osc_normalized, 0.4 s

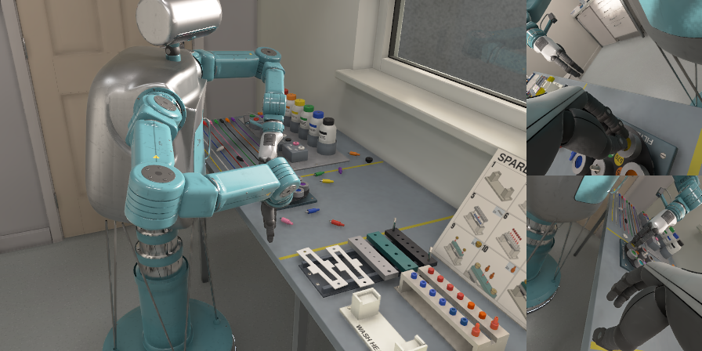R 340 -267 73, 0 0 -100, 0 100 0, 42, tips 15 18 124, 24 75 125, 7 75 125. L 332 34 60, 0 2 -100, 8 100 2, 0, tips 15 -41 124, 24 -50 125, 6 -50 125. Base. Camera 313 -1271 725, 1 89 -45, 100 0 1

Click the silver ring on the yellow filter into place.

[0.000, 0.000, 0.000, 0.000, 0.000, 0.000, 0.13, 0.000, 0.000, 0.000, 0.000, 0.000, 0.000, 0.000, 0.000, 0.000, 0.003, 0.002, -0.106, 0.000, 0.000, 0.000, 1.00, 0.000, 0.000, 0.000, 0.000, 0.000, 0.000, 0.000, 0.000, 0.000, 0.000, 0.000, 0.000]
